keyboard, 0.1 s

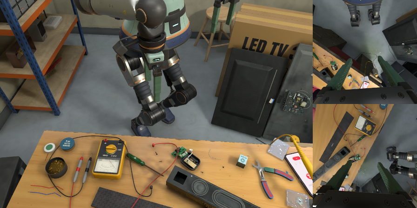R -11 466 494, 0 100 0, -29 0 96, 80. L 245 448 813, 0 100 0, 76 0 65, 80. Camera 1521, 0 74 68, 100 0 0

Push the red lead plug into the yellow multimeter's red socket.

R> f4 L> f5
